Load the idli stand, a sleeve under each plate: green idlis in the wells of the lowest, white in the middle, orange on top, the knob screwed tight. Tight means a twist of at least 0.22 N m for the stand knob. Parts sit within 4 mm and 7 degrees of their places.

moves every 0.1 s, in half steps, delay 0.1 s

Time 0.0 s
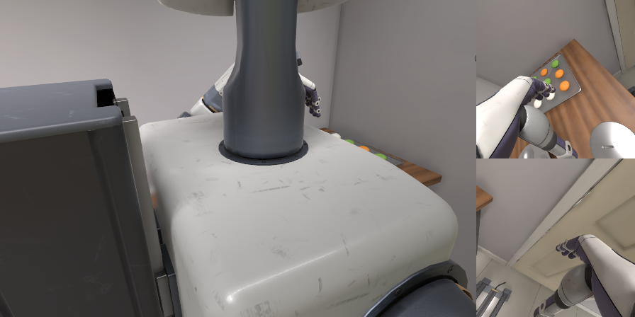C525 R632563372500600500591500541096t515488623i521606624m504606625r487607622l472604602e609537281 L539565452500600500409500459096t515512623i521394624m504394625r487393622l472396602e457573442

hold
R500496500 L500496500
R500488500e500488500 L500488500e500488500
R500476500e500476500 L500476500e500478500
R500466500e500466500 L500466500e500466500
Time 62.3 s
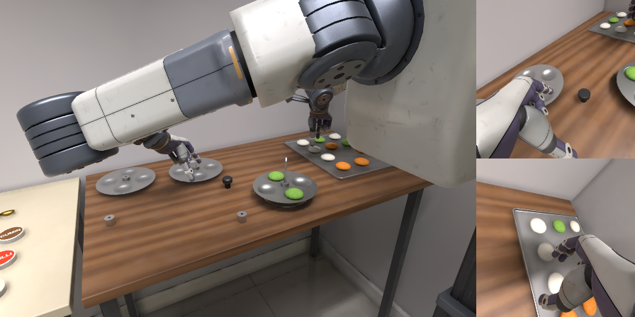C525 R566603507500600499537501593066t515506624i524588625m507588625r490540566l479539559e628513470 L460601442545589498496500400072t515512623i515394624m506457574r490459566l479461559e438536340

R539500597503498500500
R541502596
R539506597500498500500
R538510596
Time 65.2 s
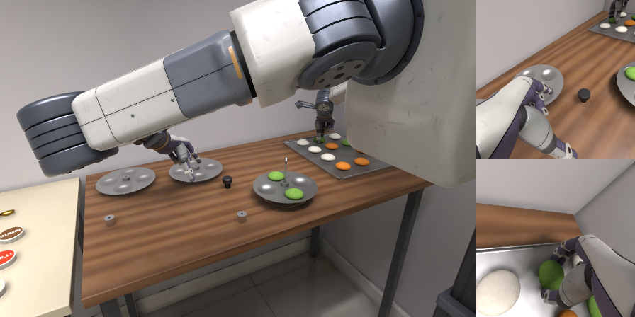C525 R582620548500600500535500594047t515516625i524577625m507578625r491540562l478539556e618530467 L460601442545589498496500400072t515512623i515394624m506457574r490459566l479461559e438536340

Rt501505499r499501499
R499496499t500505499
R494474492m500498500
R490448482
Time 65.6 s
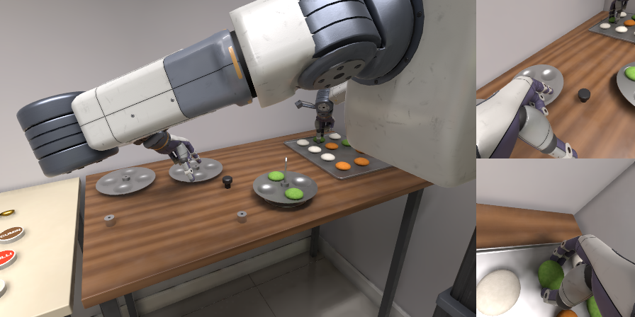C525 R582618548500600500535500594046t515516624i524577625m507578625r490541561l478540555e619528468 L460601442545589498496500400072t515512623i515394624m506457574r490459566l479461559e438536340

R478432462500502500500
R468426444500504500500
R461424434500504500500
R458426431499504499500
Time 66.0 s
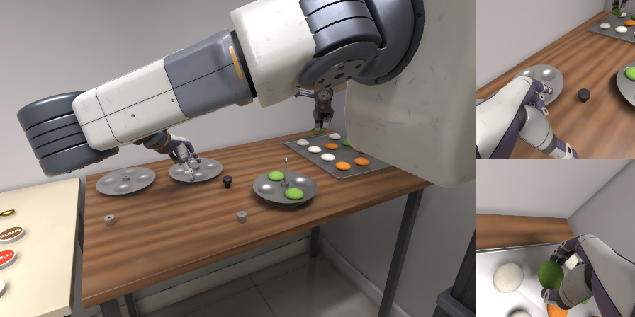C525 R576603537500600501537499593046t515516624i524577625m507578626r490541561l478540555e627516470 L460600442545589498496500400072t515512623i515394624m506457574r490459566l479461559e438536340

R455434428499504499500e503450503
R454438424499506499500e497454503
R452444420e489460500 L500500500
R449452417497504500500
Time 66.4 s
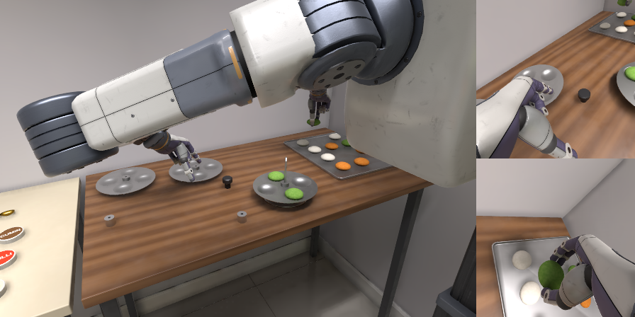C525 R566589521500600501540499592046t515516624i524577625m507578626r490541561l478540555e626506470 L460601442545589498496500400072t515512623i515394624m506457574r490459566l479461559e438536340

R449462414497506500500
R447468412500506500500
R445478410500506500500
R444484409497506500500
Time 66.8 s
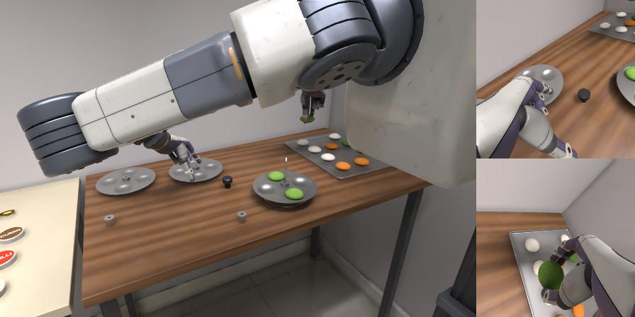C525 R554582503500600501544499590046t515516624i524577625m507578626r490541561l478540555e620502470 L460601442545589498496500400072t515512623i515394624m506457574r490459566l479461559e438537340

R445488410497506500500
R445492407499504499500
R445498407499504499500
R445500407500506500500
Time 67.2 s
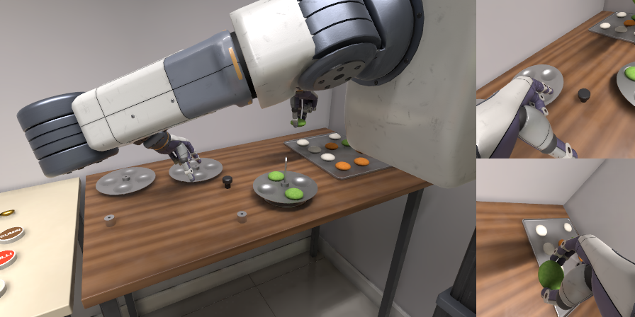C525 R542580483501600500547499588046t515516624i524577625m507578626r490541561l478540555e607503469 L460601442545589498496500400072t515512623i515394624m506457574r490459566l479461559e438537340

R444500406500506500500
R445500407500506500500
R447502409
R447506409497504500500
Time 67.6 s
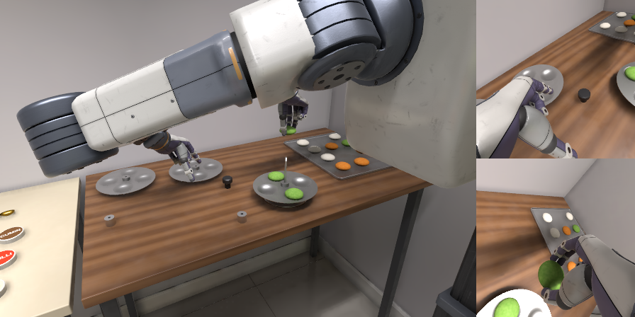C525 R530580463500600501551499586046t515516624i524577625m507578626r490541561l478540555e591505465 L460601442545589498496500400072t515512623i515394624m506457574r490459566l479461559e438537340

R447510409497506500500
R447516412500506500500
R449532414500504500500e433564457
R454548421500504500500e449600455
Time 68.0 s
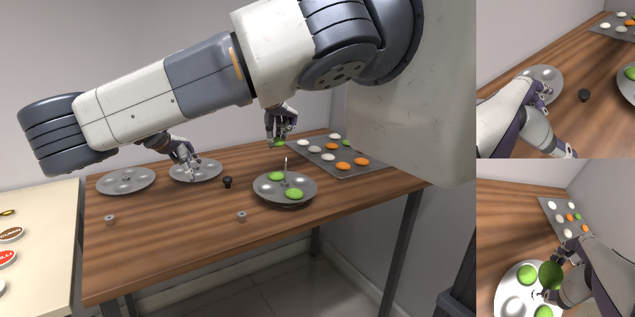C525 R518584444501600500554499584046t515516624i524577625m507578626r490541561l478540555e574514457 L460600442545589498496500400072t515512623i515394624m506457574r490459566l479461559e438536340

R471574449500504500500e474614461
R486594478499504501500e500618466
R497598494499504501500e511606469
R500588500e515586470
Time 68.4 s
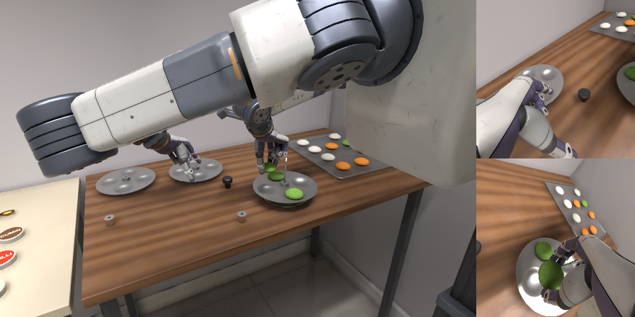C525 R514602437501600499557500582046t515516624i524577625m507578626r490541561l478540555e572538449 L460601442545589498496500400072t515512623i515394624m506457574r490459566l479461559e438536340

R501566501e515566476
R501544501501500501500
R501522501
hold
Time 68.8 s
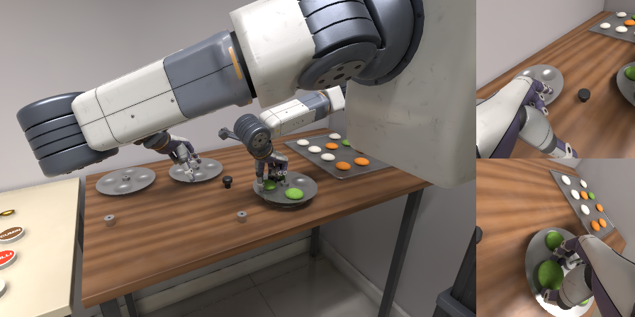C525 R514613437500600500557500582046t515516624i524577625m507578626r490541561l478540555e574547445 L460601442545589498496500400072t515512623i515394624m506457574r490459566l479461559e438536340

hold
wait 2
R500498500t501503500m500498499
Rt500501500i500499500m500499500
Rt500499500i500501500m500501500
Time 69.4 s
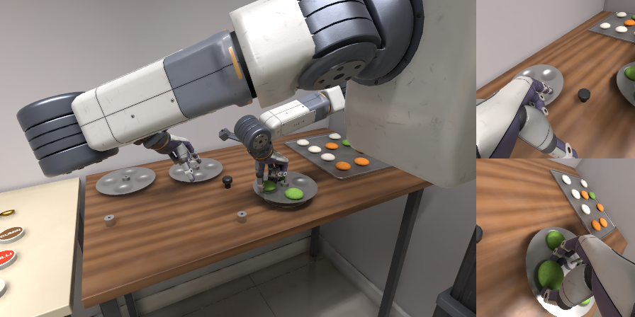C525 R514613437500600500557500582047t515516624i524577625m507578625r490541561l478540555e574547445 L460601442545589498496500400072t515512623i515394624m506457574r490459566l479461559e438536340

Rt500497500i500504500m500504500
Rt500495500i500506500m500506500
Rt500491500i500509500m500508500r500500502l500500502
hold
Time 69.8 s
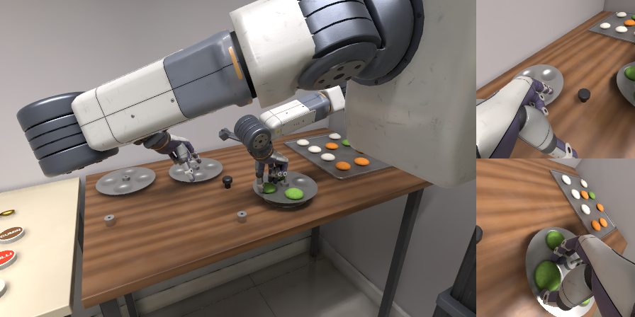C525 R514613437500600500557500582057t515511624i524583626m507584626r490541561l478540556e574547445 L460601442545589498496500400072t515512623i515394624m506457574r490459566l479461559e438536340

R500496500
R500474500r500500502l500500501
R500446500500502500500r500500502l500500501
R500418500500504500500r500500502e488438524
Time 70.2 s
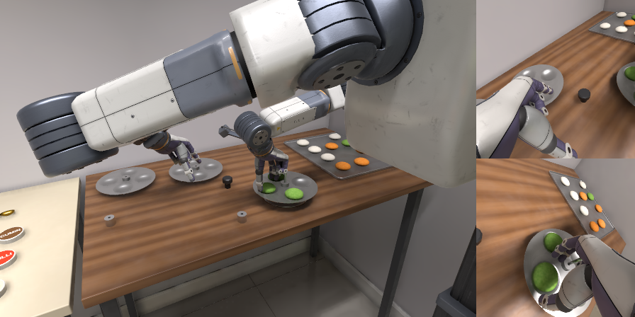C525 R514607437500600500558500582066t515506624i524587625m507587626r490541564l478540558e574544447 L460601442545589498496500400072t515512623i515394624m506457574r490459566l479461559e438536340

R503404503l501500501e483402534
R523412525501504499500r500499501e506406542
R546434550l501499501e540430550
R564458569499506499500e557430553
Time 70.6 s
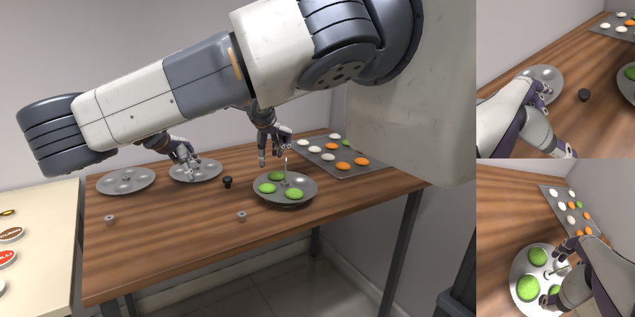C525 R519589442500600501560499580066t515506624i524587625m507587626r490540566l479540559e576526456 L460601442545589498496500400072t515512623i515394624m506457574r490459566l479461559e438537340

R573476577e563416550
R573486580500506500500e567416543
R573492577500506500500e573438534 Le500498500
R572496575499506499500e581474532
